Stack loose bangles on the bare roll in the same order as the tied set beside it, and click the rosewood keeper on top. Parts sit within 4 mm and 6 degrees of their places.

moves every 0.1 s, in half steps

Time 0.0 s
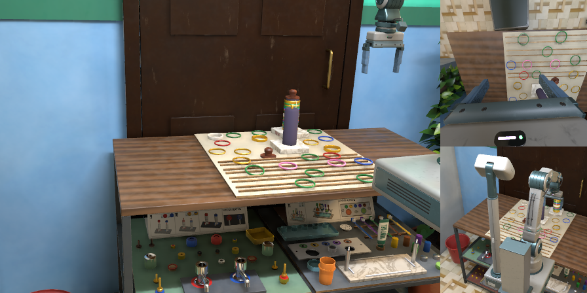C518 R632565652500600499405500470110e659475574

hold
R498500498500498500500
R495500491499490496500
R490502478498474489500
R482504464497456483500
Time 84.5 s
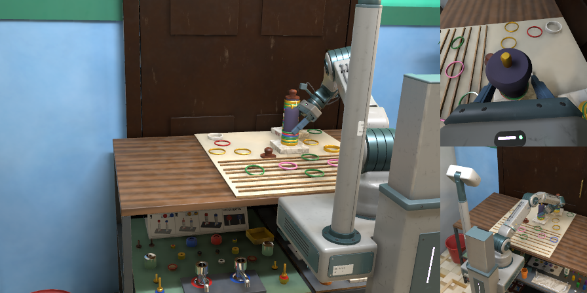C518 R568632705431570482475501597079e596555636

hold
hold
hold
hold
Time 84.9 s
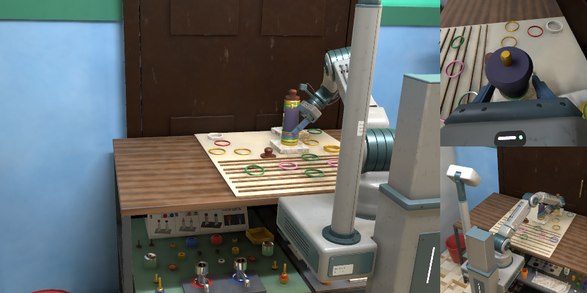C518 R568632705431571482475500597079e596555636

R500482500
R496462497
R481436495
R459422489
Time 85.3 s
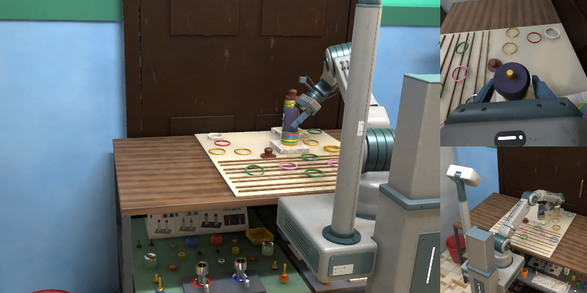C518 R566623705431571482475500597079e595552634

R434424485
R417438478
R402458477
R397474476e450476471
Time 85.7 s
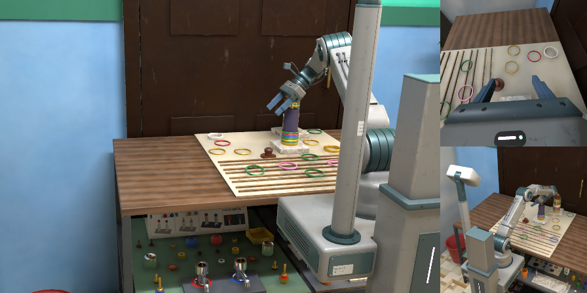C518 R548612701431571482475500597079e588543628

R395494474e445486476
R395508474
R397522476
R399532477
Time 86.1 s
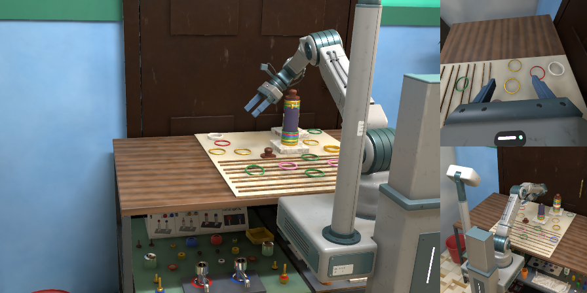C518 R526614695432571482475501597079e578542624

R402546477
R406554478
R414564479
R422570483
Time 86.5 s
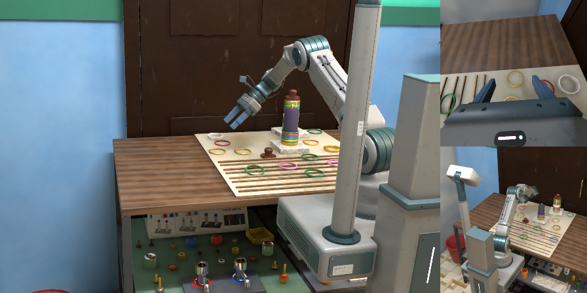C518 R508626691432571482475501597079e569546623

R436568485
R451560490
R469544493
R483530495
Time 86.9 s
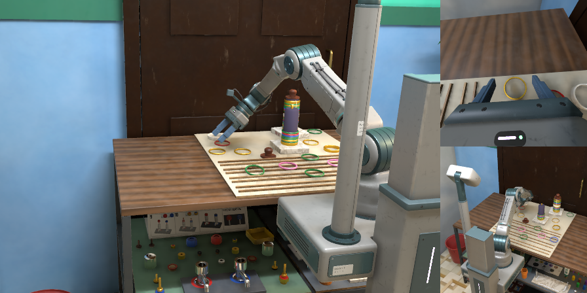C518 R498637689432571482475501597079e563553625

R492518499
R498514500
hold
R502502500
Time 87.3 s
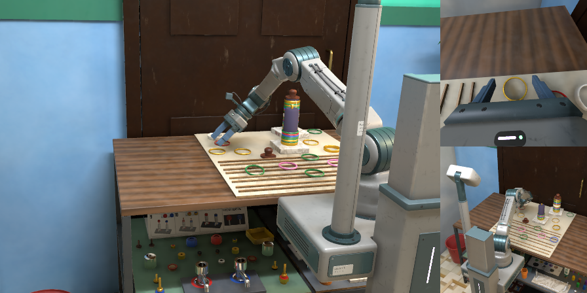C518 R498640688432571482475500597079e562555626

hold
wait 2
R500514500e492506497
R502528500
R502538500
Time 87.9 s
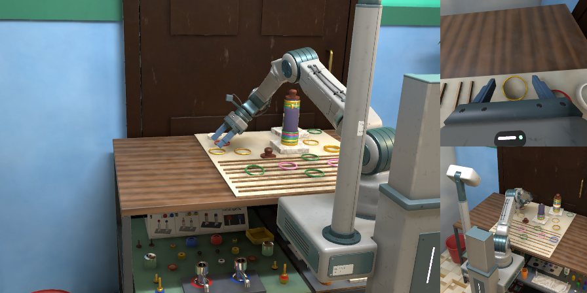C518 R498643688432571482475500597079e561556626

R502538500
R500532500
R500524500
hold
